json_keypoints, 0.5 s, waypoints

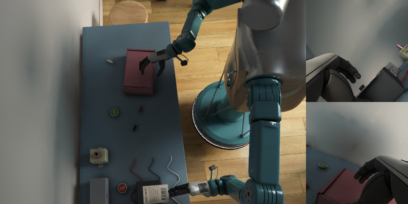R 510 29 106, 26 43 -87, 96 2 29, 60, tips 15 9 124, 21 84 125, 4 84 125. L 349 551 77, 77 28 -57, -57 -10 -82, 49, tips 15 -15 124, 21 -79 126, 4 -80 126. Base. Camera 434 581 1221, 4 -34 -94, -99 -10 -1
{"right": {"points": [479.8, -22.3, 210.3, 472.2, 27.8, 94.4, 548.7, 29.7, 117.8], "thumb": [15.3, 9.3, 124.4], "index": [21.0, 84.1, 125.2], "middle": [4.1, 84.4, 124.8]}, "left": {"points": [256.7, 517.8, 145.6, 329.7, 547.8, 48.8, 369.1, 554.8, 105.6], "thumb": [14.7, -14.8, 124.4], "index": [20.9, -78.9, 125.6], "middle": [3.9, -79.6, 125.6]}, "base": [0.0, 0.0, 0.000]}

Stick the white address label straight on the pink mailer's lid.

{"right": {"points": [480.0, -22.1, 210.0, 472.3, 28.0, 94.1, 549.0, 29.9, 117.6], "thumb": [15.5, 8.9, 124.4], "index": [20.9, 84.3, 125.2], "middle": [4.1, 84.7, 124.8]}, "left": {"points": [288.9, 523.6, 147.4, 365.7, 554.5, 56.2, 397.2, 560.0, 101.4], "thumb": [14.7, -21.7, 124.5], "index": [20.8, -69.6, 125.6], "middle": [4.0, -69.5, 125.7]}, "base": [0.1, -0.1, 0.000]}
